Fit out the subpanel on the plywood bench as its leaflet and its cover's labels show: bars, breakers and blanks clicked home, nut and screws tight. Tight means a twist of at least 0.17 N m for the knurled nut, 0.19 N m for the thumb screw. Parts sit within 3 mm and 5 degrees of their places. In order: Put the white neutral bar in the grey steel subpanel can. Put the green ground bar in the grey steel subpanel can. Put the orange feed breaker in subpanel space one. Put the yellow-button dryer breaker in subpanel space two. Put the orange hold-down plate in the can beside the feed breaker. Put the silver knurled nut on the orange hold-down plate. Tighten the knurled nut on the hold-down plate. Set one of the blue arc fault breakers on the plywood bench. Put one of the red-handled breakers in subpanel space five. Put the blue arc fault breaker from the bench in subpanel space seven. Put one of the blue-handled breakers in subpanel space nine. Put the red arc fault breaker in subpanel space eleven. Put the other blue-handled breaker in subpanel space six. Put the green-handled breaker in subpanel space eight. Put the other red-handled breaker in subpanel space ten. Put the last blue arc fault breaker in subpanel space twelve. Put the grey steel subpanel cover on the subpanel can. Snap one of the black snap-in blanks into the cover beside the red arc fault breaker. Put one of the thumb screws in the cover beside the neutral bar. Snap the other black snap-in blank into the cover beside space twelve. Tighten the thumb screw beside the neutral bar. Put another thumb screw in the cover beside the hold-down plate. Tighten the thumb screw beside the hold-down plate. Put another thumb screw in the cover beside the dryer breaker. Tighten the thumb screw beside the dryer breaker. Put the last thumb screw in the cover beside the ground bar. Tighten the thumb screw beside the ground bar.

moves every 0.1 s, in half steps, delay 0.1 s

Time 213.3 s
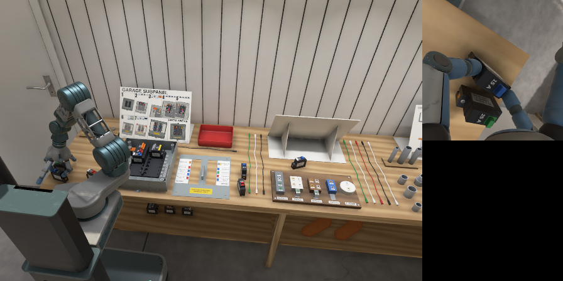C541 R314773504473594480408480534048t500467656i616500645m500534656r383500644e372657495

R500500500t500513496i493500505m500475490r507500505
R500494500i493500505m500475489r507500505
R500488500i493500504r507500505
R500476500i493500504
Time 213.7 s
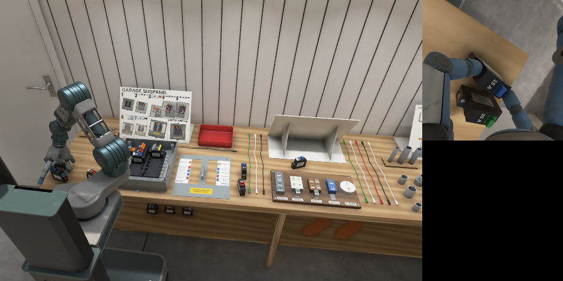C541 R314772504473594480408481534047t500467656i608500650m500534657r391500650e372657494

R500464500i493500504r502500501
R500450500i493500503r499500499
R500444500
R500462500i496500502r501500501
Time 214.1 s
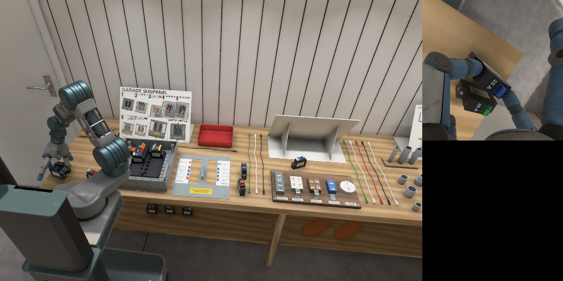C541 R314764504473594481408480535047t500467656i600500655m500534657r394500652e377653491

Rr504500502
Rt500513495m500475489r503500501
Rr499500499
R500492500r502500501
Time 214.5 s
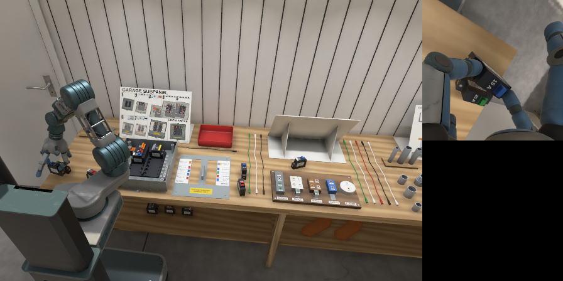C541 R314761504473594480408481535047t500467656i597500656m500534657r397500653e378652490

R500456500r504500502
R504420501501504498500
R522420505498518493500
R539444508496534486500r503500501
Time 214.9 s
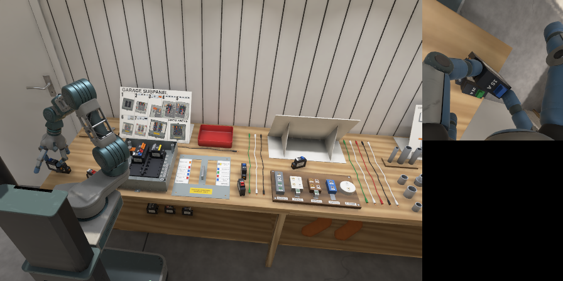C541 R315750504473594482409481537047t500467656i597500656m500534657r400500655e384649486

R558470513495552481500
R573488515495564478500
R579498517496568476500
R580500518497568478500
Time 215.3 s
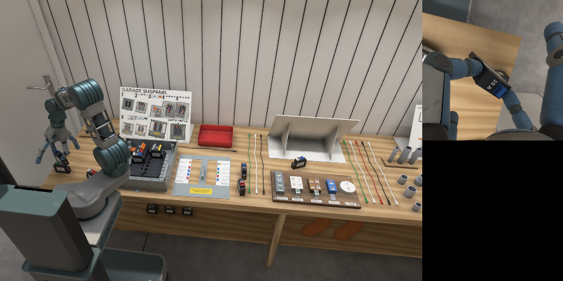C541 R328744507480597487429495571047t500467656i597500656m500534657r402500656e393646480

R579500517499568479500
R579498517502570481500
R579498517504570483500
R579500517505570484500
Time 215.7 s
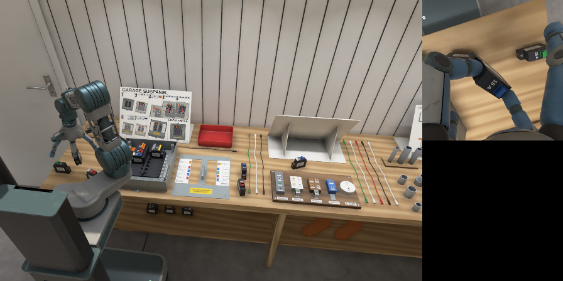C541 R345744511490599495474502596047t500467656i597500656m500534657r402500656e401645473

R578500518507570485500
R576500517507570488500
R577498515509570489500
R579498517512570489500
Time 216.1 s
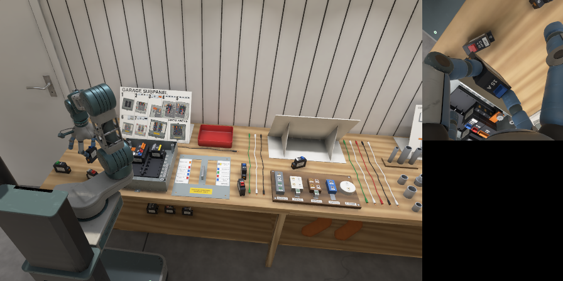C541 R362744515499600503526498596047t500467656i597500656m500534657r402500656e408644467

R579500517513570490500
R576500517515568491500
R576500517516568492500
R579500517519570495500
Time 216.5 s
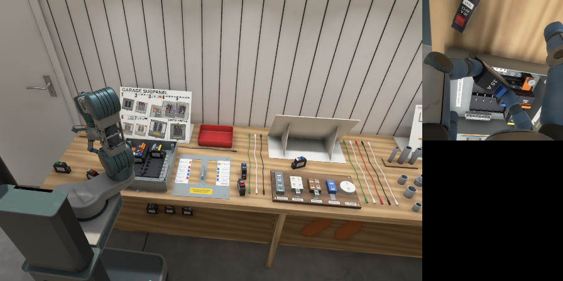C541 R379744519508599511570486570047t500467656i597500656m500534657r402500656e412644462

R578498518520568498500
R577500515521568499500
R574502516524568499500
R567506515524564499500t500512496m500474488
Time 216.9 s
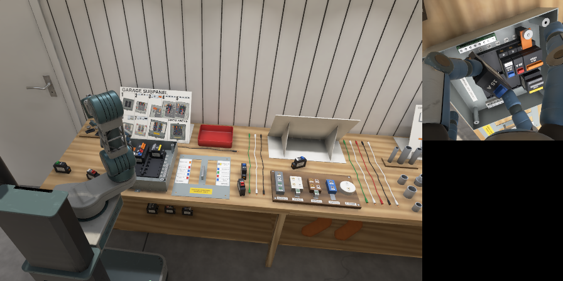C541 R396744523517597519595479523047t500467656i597500656m500534657r402500656e416645457

R552520511517548501500
R537536509512528502500
R519550505506512499500e477502525
R507560501e476502540
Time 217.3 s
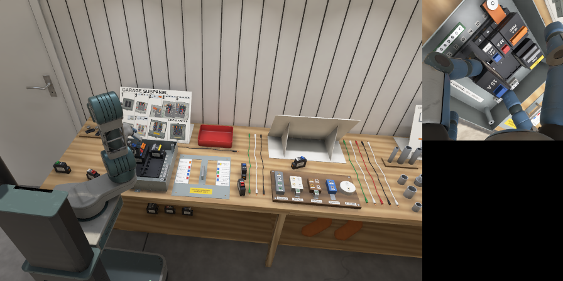C541 R407750525523594523597478490047t500467656i597500656m500534657r402500656e413645460

R500566500
R498562499
R498538499502500501500
R498512499e497514495
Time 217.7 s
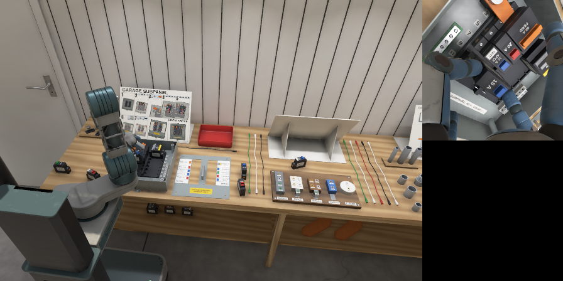C541 R407763525524594523597478489047t500467656i597500656m500534657r402500656e408646470

R500500497
Re503512487
R500506500
hold
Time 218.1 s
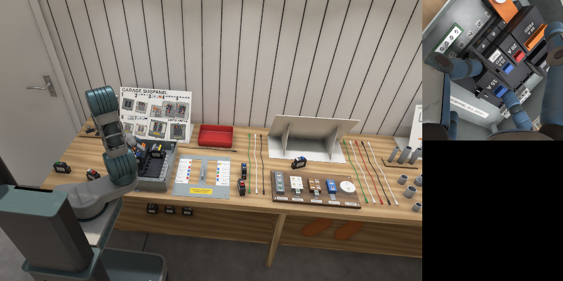C541 R407764525524594524597478489047t500467656i597500656m500534657r402500656e408646470

hold
R500500503
R501504506
R501508508497500500500
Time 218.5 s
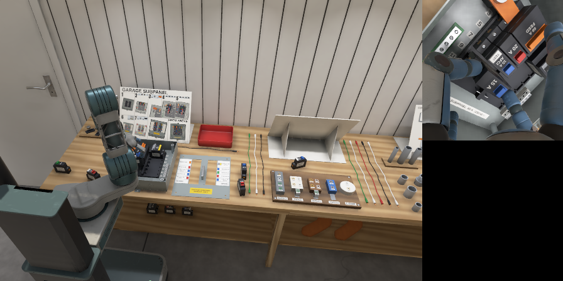C541 R407765526524594524597478489047t500467656i597500656m500534657r402500656e407646471

R501508506e501506508
R500508503e499508504
R500508500e498506503
R499510502e500504503
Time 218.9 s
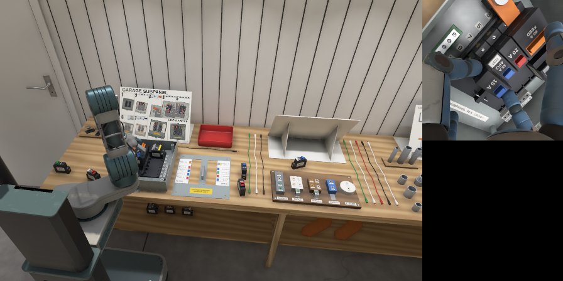C541 R408767526524594523597478489047t500467656i597500656m500534657r402500656e407648473

R500510500
R501508498
R500510500
R500510500
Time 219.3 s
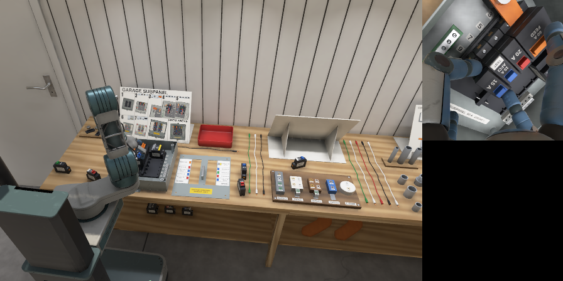C541 R408769527524594523597478489047t500467656i597500656m500534657r402500656e406649475

R500510500
R500510500
R500514500
R500518500
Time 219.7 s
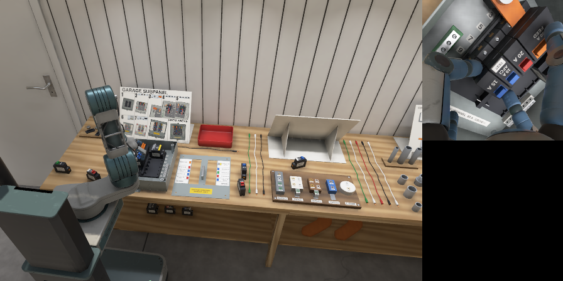C541 R408770527524594523597478489047t500468655i597500656m500534657r402500656e405649476

R501520498
R501524498t500512496m500474489
R501526498499498502500
R502500501499500502500
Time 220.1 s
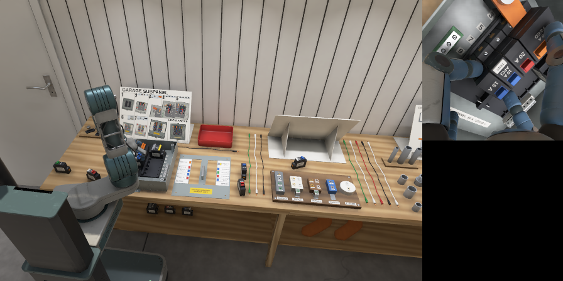C541 R407771527525594524597477489047t500469654i597500656m500536656r402500656e404649477

hold
hold
hold
hold
